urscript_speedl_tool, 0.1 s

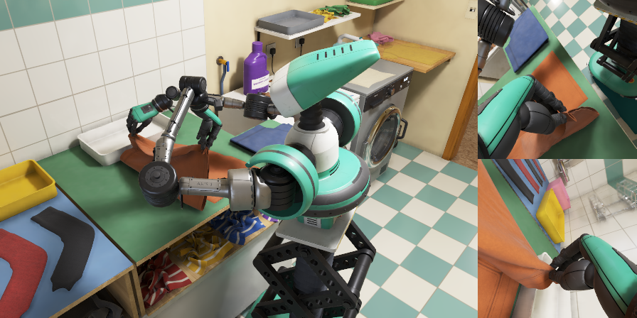R -410 781 1365, -49 86 16, -70 -27 -66, 0, tips 16 43 125, 22 56 127, 5 50 126, -13 47 122, -28 49 110. L -107 677 1096, -27 94 -22, -66 -35 -67, 0, tips 16 -38 125, 22 -51 126, 4 -50 127, -13 -47 122, -28 -49 110. Base. Camera 1791, 0 55 83, 100 0 0

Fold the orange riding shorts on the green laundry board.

speedl(in_tool([0.000, 0.000, 0.000, 0.00, 0.00, 0.00]), a=5) # right
rq_move(255) # right
set_thumb([0.000, 0.000, 0.000]) # right
set_index([0.000, 0.000, 0.000]) # right
set_middle([0.000, 0.000, 0.000]) # right
set_ring([0.000, 0.000, 0.000]) # right
set_little([0.000, 0.000, 0.000]) # right
speedl(in_tool([0.000, 0.000, 0.000, 0.00, 0.00, 0.00]), a=5) # left
rq_move(255) # left
set_thumb([0.000, 0.000, 0.000]) # left
set_index([0.000, 0.000, 0.000]) # left
set_middle([0.000, 0.000, 0.000]) # left
set_ring([0.000, 0.000, 0.000]) # left
set_little([0.000, 0.000, 0.000]) # left
set_base([0.000, 0.000, 0.00])
